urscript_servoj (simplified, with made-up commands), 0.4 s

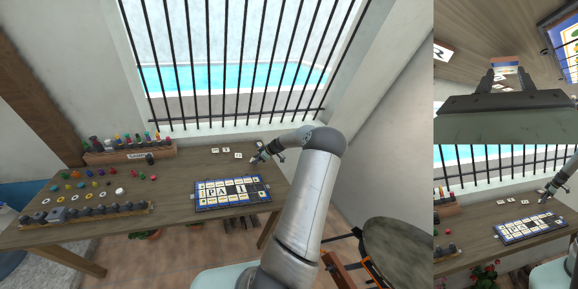R joints 41 48 17 86 29 47 76, 629 -193 58, 33 45 -83, -81 59 -1, 49. Torso joints 500. Camera 17 138 703, 77 -11 -63, -14 -99 0
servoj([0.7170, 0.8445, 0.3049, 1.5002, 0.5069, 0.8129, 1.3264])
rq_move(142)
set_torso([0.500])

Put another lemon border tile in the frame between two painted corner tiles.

servoj([0.8648, 0.7625, 0.3785, 1.7134, 0.3660, 0.9563, 0.9676])
rq_move(167)
